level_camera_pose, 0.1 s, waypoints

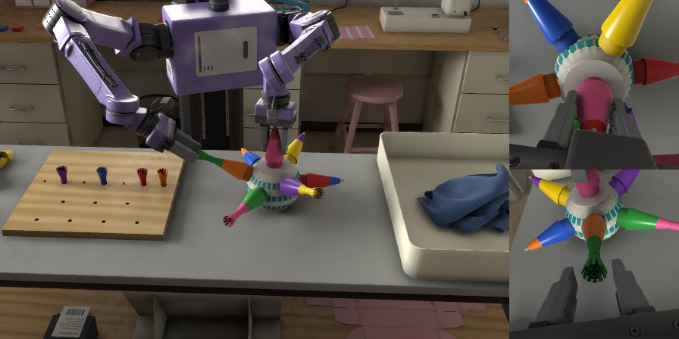R -154 789 1340, 80 60 2, 2 1 -100, 43. L 54 773 1336, 0 100 -1, 95 0 -31, 40. Base. Camera 940, 0 53 85, 100 0 0
R461697585580560502502501400043 L514693584500600499595500469040 B500500500

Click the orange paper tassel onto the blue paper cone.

R455695586567574506511499401043 L514694584500600500595500469035
